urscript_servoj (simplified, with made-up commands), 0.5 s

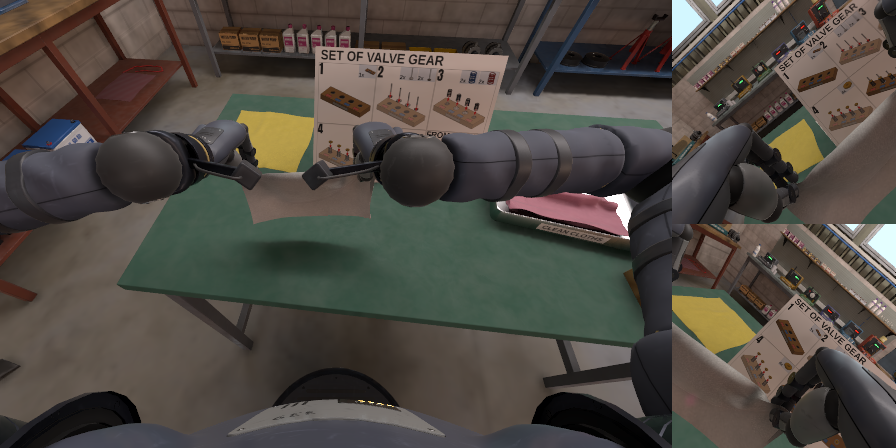R joints 86 33 -85 133 33 -93 87, 487 -45 190, 33 5 -94, 93 13 33, 0, tips 15 34 124, 20 49 125, 4 49 125, -12 47 122, -28 49 110. L joints 79 60 -77 139 35 -75 73, 490 157 191, 33 -6 -94, -93 17 -34, 0, tips 16 -34 124, 22 -48 125, 5 -46 125, -12 -47 121, -28 -49 109. Torso joints 687. Base. Head 0 55. Camera 122 0 537, 57 0 -82, 0 -100 0
right: servoj([1.4991, 0.5843, -1.4910, 2.3135, 0.5681, -1.6232, 1.5230])
right: rq_move(255)
right: set_thumb([0.015, 0.034, 0.124])
right: set_index([0.020, 0.049, 0.125])
right: set_middle([0.004, 0.049, 0.125])
right: set_ring([-0.012, 0.047, 0.122])
right: set_little([-0.028, 0.049, 0.110])
left: servoj([1.3744, 1.0429, -1.3475, 2.4244, 0.6161, -1.3168, 1.2672])
left: rq_move(255)
left: set_thumb([0.016, -0.034, 0.124])
left: set_index([0.022, -0.048, 0.125])
left: set_middle([0.005, -0.046, 0.125])
left: set_ring([-0.012, -0.047, 0.121])
left: set_little([-0.028, -0.049, 0.109])
set_torso([0.687])
set_base([0.000, 0.000, 0.0000])
set_head([0.0017, 0.9598])

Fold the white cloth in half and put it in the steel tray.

right: servoj([1.4908, 0.7810, -1.4835, 2.4149, 0.5372, -1.5247, 1.4632])
right: set_thumb([0.017, 0.049, 0.119])
right: set_index([0.020, 0.038, 0.121])
right: set_middle([0.005, 0.045, 0.123])
right: set_little([-0.027, 0.049, 0.110])
left: servoj([1.3849, 0.8486, -1.3720, 2.4363, 0.5214, -1.5036, 1.3754])
left: set_thumb([0.017, -0.049, 0.119])
left: set_index([0.020, -0.038, 0.120])
left: set_middle([0.004, -0.043, 0.123])
set_torso([0.688])
set_base([0.000, 0.000, -0.0001])
set_head([0.0040, 0.9592])
